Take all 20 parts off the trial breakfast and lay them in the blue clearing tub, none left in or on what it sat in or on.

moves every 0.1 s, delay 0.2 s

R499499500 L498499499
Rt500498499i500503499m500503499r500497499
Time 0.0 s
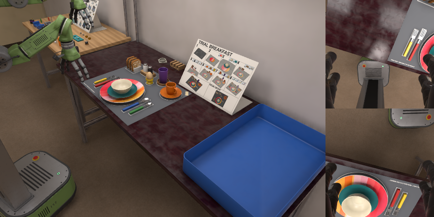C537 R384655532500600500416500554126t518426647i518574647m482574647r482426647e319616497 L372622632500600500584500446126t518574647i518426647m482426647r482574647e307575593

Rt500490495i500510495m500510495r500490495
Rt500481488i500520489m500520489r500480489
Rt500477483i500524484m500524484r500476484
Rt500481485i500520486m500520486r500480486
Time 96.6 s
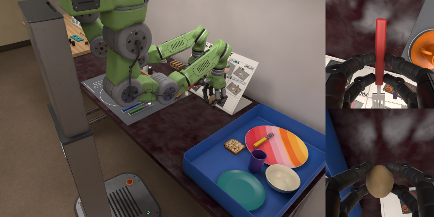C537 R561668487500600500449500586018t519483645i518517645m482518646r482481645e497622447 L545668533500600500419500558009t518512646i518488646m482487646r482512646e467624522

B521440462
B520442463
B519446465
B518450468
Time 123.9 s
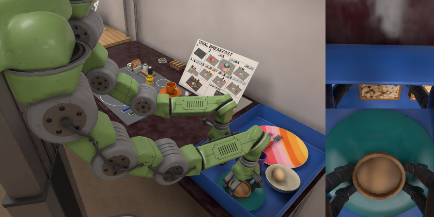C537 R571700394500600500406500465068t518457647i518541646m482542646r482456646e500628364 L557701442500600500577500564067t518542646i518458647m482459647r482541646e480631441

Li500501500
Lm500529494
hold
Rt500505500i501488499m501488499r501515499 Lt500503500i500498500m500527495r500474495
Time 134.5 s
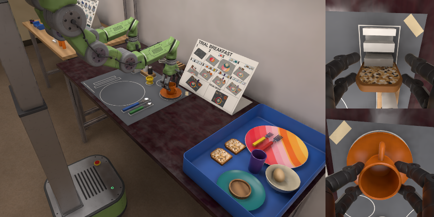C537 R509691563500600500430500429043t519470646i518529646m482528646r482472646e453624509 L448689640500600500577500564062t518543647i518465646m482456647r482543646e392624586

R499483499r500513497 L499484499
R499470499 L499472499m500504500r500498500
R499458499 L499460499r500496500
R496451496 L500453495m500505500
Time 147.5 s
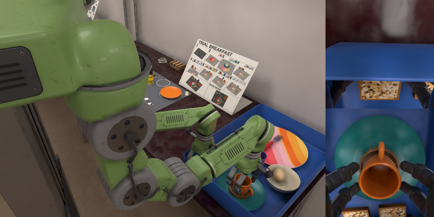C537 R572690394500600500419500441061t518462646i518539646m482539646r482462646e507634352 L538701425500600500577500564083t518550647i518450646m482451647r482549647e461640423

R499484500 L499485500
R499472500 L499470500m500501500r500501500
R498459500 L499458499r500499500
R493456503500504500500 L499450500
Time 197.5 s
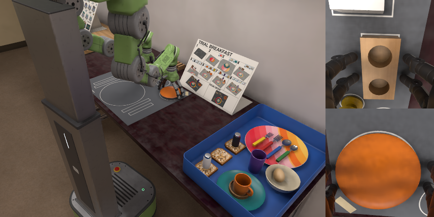C537 R509701563500600500426500568126t518420644i518579644m482579644r482421644e479633492 L472701621500600500576500565068t519542646i518458647m482459647r482542647e421630563

hold
L500499499
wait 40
Rt500509502i500495502m500496502r500506502 Lt500496500i500503500m500503500r500497500
Rt500511502i500490502m500490502r500511502 Lt500491500i500509500m500509500r500491500
Rt500514502i500487502m500487502r500513502 Lt500488500i500512500m500512500r500488500
Rt500507501i500493501m500493501r500507501 Lt500488500i500512500m500512500r500488500
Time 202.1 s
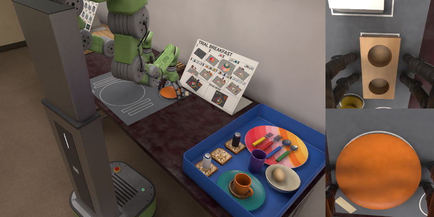C537 R509701563500600500426500568126t518422644i518578644m482578644r482422644e479633492 L472701621500600500576500564067t519542646i518458647m482459647r482541647e421630563

Rt500502500i500499500m500495500r500501500 Lt500497499i500504499m500504499r500496499
Rt500492500i500492503m500494502r500507502 Lt500495499i500509498m500509498r500492498
Rt500497501i500484504m500487503r500514503 Lt500490497i500516496m500516496r500485496
Rt500504503i500478504m500480504r500522504 L500499499t500489498i500516496m500517496r500484496
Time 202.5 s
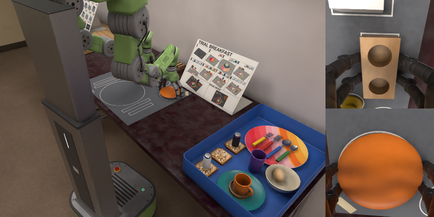C537 R509702563500600500426500568122t518432646i518570646m482568646r482431646e479633492 L472701621500600500576500564049t519532646i518467647m482467647r482532647e421630563

R499497499 L500497499m500516496
R499490499 L500487499
R500480499m500485503 L499476499
R500468499 L499463499
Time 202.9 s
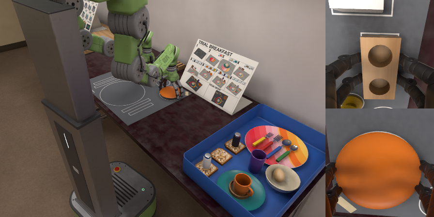C537 R509701563500600500426500568120t519429647i518565647m482563648r482431646e479633491 L472700621500600500576500564047t519532646i518469646m482469646r482532646e421630563

R500459499 L500452498
R499454500 L500446496
R502453499 L502448491
R512456498 L507461476499498501500
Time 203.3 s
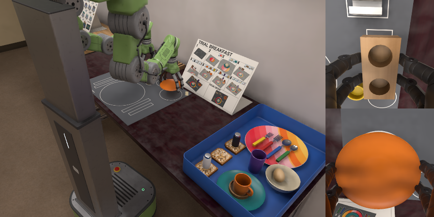C537 R509686563501600501426500568120t519429647i518565647m482563648r482431646e479630491 L472683621501600501576499564047t519532646i518469646m482469646r482532646e421626562

R523463497499500501500 L511476460499496501500
R533478496 L513489450499495500500
R536491495 L514496446499495500500
R529498495 L515499446499495501500
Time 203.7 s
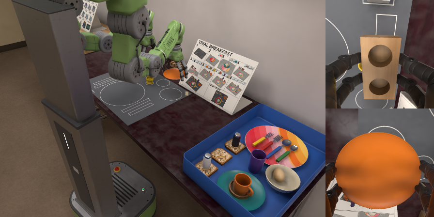C537 R516669562500600500426500568120t519429647i518565647m482563648r482431646e481622493 L475668609501600501574499567047t519532646i518469646m482469646r482532646e420622558

R518499497 L515500446499495501500
R508499498 L514500446499495500500
L513500447499495500500
L512500448499495500500
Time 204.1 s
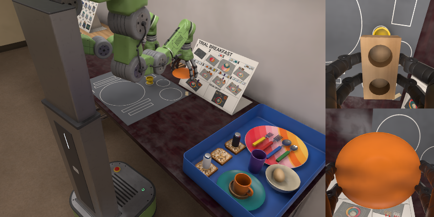C537 R527668561499600500426500568120t519429647i518565647m482563648r482431646e487620497 L482668585500600501569499573047t519532646i518469646m482469646r482532646e418624547

L511500453499495500500
L508500465499496500500
L506500478
Rm500486502 L502500489
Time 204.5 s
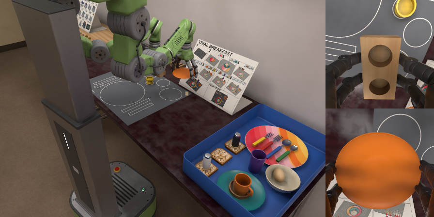C537 R527668561500600500426500568120t519429647i518565647m482563648r482431646e487620497 L487668564500600501563499578047t519532646i518469646m482469646r482532646e417627540

hold
hold
Rr500523504 L499499500
hold
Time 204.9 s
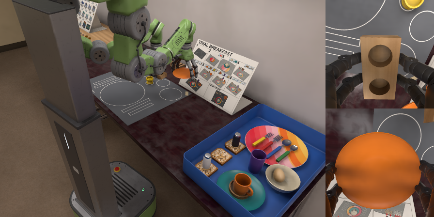C537 R528668561500600500426500568120t519429647i518565647m482563648r482431646e487620497 L489668560500600500562500578047t519532646i518469646m482469646r482532646e418627538

B500499500
B499496499
B497489496
B495481494
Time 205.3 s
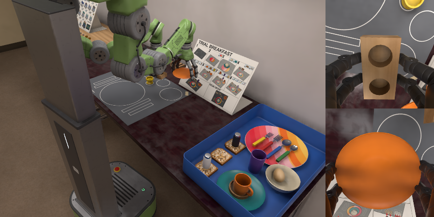C537 R528668561500600500426500568120t519429647i518565647m482563648r482431646e487620496 L489668560500600500562500578047t519532646i518469646m482469646r482532646e418627538

B494474492
B492467489
B490461487
B489455486
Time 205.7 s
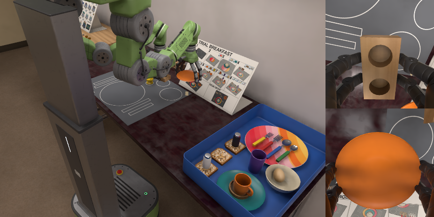C537 R534668551500600500428500569120t519429647i518565647m482563648r482431646e492620489 L496668551500600500564500577047t519532646i518469646m482469646r482532646e423627532

B488450484
B486446482
B485443481
Rt499506501 B485441481
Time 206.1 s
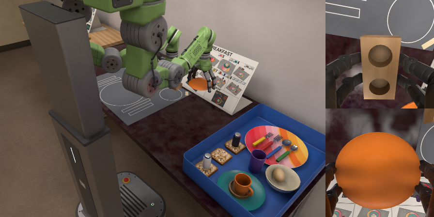C537 R550668528500600500431500572120t519429647i518565647m482563648r482431646e504620469 L511668530500600500567500574047t519532646i518469646m482469646r482532646e437627515

B485438480
B484437479
B484438479
Ri501481503 B484439480
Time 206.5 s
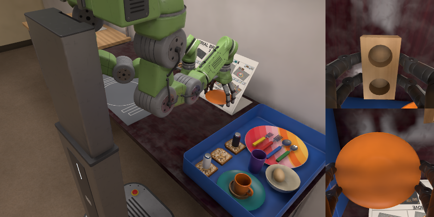C537 R568668497500600500436500576120t518429647i518565647m482563648r482431646e518620442 L530668501500600500572500570047t519532646i518469646m482469646r482532646e454627492

B485441481
B486443482
B487447483
B487451484
